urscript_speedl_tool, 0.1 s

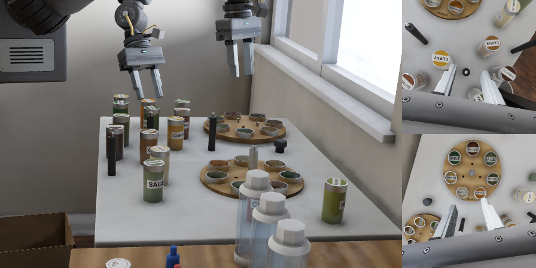R 108 266 1347, 13 98 -12, -67 0 -74, 44. L -114 364 1477, 29 85 -43, -83 -1 -56, 44. Camera 514, 2 30 95, 100 -5 0

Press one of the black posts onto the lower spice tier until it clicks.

speedl(in_tool([-0.047, -0.046, 0.042, 0.25, 0.11, -1.28]), a=5) # right
rq_move(153) # right
speedl(in_tool([0.010, 0.024, 0.057, 0.28, 0.11, -0.30]), a=5) # left
rq_move(152) # left
